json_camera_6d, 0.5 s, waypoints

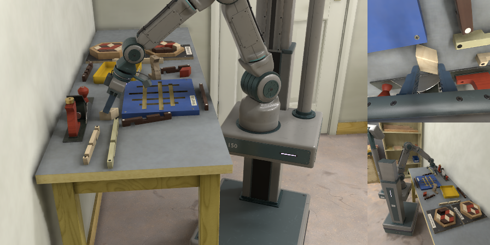R -260 -53 1465, -44 80 42, -3 45 -89, 34. Base. Camera 648, -2 -89 -45
{"arm": {"position": [-0.260, -0.053, 1.465], "rotation": [0.898, 0.406, 0.169, -0.034, 0.448, -0.894], "gripper": 0.034}, "base": [0.000, 0.000, 0.000]}

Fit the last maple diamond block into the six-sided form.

{"arm": {"position": [-0.250, -0.130, 1.467], "rotation": [0.879, 0.477, 0.030, -0.208, 0.440, -0.873], "gripper": 0.031}, "base": [0.000, 0.000, 0.000]}
